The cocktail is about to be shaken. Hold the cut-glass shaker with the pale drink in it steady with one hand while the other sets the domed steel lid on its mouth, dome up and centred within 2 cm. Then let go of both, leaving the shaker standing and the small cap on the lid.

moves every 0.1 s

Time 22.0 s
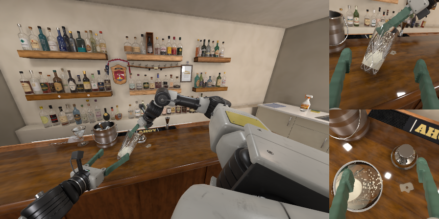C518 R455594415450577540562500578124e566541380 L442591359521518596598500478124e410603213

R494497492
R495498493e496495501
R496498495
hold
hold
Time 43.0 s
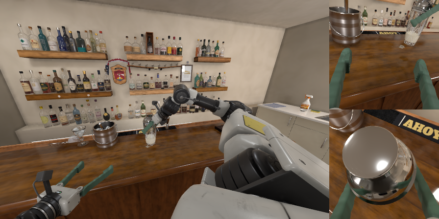C518 R478588415447575539560501580086e586546373 L429594343516517597599500484124e392594195

R541498530500506500500e521516488
R541498530501506500500e518517488
R541498530501506500500
R541497530500506500500
R541499530500506500500
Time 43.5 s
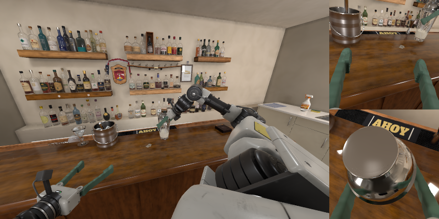C518 R501588432451575545568501573086e597553366 L429593342516517597599500484124e392594195

R539499530501505500500e513503491
R537500528501505500500
R533502523501504500500
R527504519500503500500
R520503515500502500500
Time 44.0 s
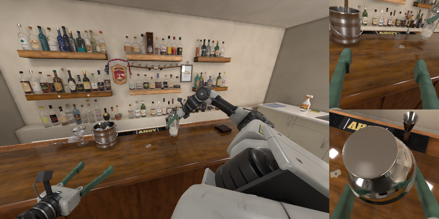C518 R519591446454575548573501568086e603556362 L429594343516517597599500484124e392594195

R514502510
R507500505
R502498500
hold
hold
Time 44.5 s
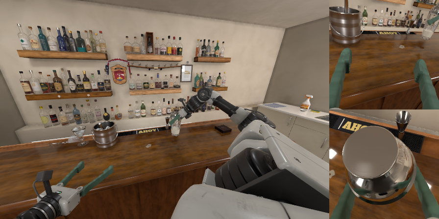C518 R521592448455575549573500568086e604556361 L429594343516517597599500484124e392594195

hold
hold
hold
R500497498
hold
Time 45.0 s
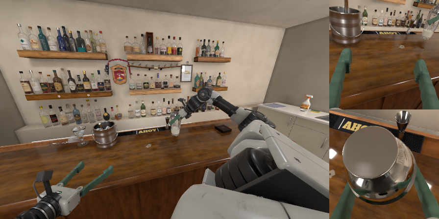C518 R521592448455575549573500568086e604556361 L429594343516517597599500484124e392594195

hold
R500503499
R500510499
R501512499e502506497
R501510498
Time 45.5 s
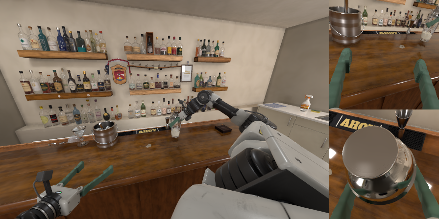C518 R522597448455575549573500568086e605557360 L429594343516517597599500484124e392594195

R500506498
R500503499
R500500499
hold
R500498499
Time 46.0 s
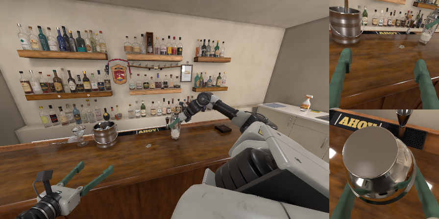C518 R521599448455575549573500568086e605558360 L429594343516517597599500484124e392594195

hold
R500500499500500500538
hold
hold
hold
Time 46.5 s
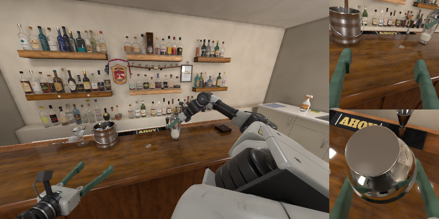C518 R521598448455575549573500568109e605558360 L429594343516517597599500484124e392594196

hold
hold
R502499499
R507494492
R514488484
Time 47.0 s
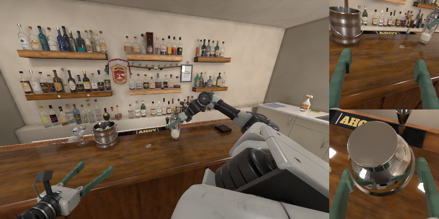C518 R523597445455575549573500568124e606558359 L429594343516517597599500484124e392594195

R522482477501500501500e520499481 Le500500499
R527478471e527492474
R530476469502500502500e530488468
R528476470503500503500e532485462
R525478473502500503500e529482462
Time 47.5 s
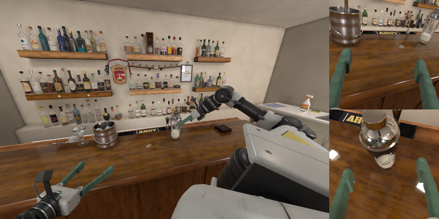C518 R538584430453571552574500567124e621554343 L429594343516517597599500484124e392594196

R521481477502499503500e523484466
R516485482502499502500e516492474
R512489487
R507495493
hold
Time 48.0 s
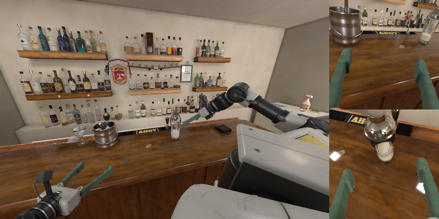C518 R545578422451569553573500568124e629550331 L429594343516517597599500484124e392595196

hold
hold
hold
hold
hold
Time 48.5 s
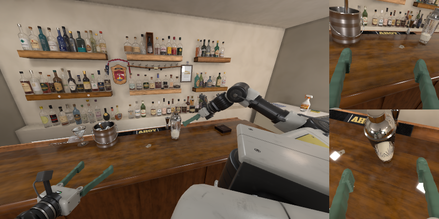C518 R545578422451569553573500568124e629550331 L429594343516517597599500484124e392594196

R500500501
hold
hold
hold
hold
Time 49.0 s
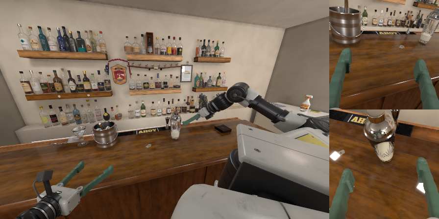C518 R545578423451569553573500568124e629550331 L429594343516517597599500484124e392594196

hold
hold
hold
hold
hold
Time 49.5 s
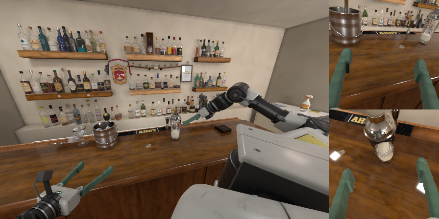C518 R545578423451569553573500568124e629550331 L429594343516517597599500484124e392594196

hold
hold
hold
hold
hold
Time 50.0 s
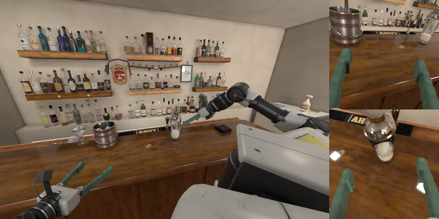C518 R545578423451569553573500568124e629550331 L429594343516517597599500484124e392594196

done
